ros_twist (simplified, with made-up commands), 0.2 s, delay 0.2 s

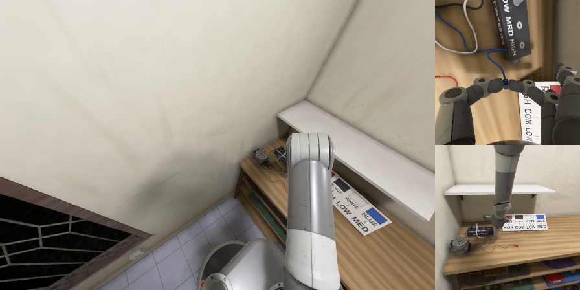R 695 254 85, 52 3 -85, 81 -32 49, 6, tips 0 -19 158, 30 95 176, 0 10 160, -30 95 176. Base. Camera -14 217 954, 38 49 -78, 79 -61 0

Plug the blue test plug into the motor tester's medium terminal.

twist: {linear: {x: 0.081, y: 0.071, z: 0.027}, angular: {x: 1.28, y: 0.06, z: 0.14}}
gripper: {position: 0.000}
thumb: {thumb_x: 0.000, thumb_y: 0.000, thumb_z: 0.000}
index: {index_x: 0.000, index_y: 0.000, index_z: 0.000}
middle: {middle_x: 0.000, middle_y: 0.000, middle_z: 0.000}
ring: {ring_x: 0.000, ring_y: 0.000, ring_z: 0.000}
cmd_vel: {linear: {x: 0.000, y: 0.000}, angular: {z: 0.00}}
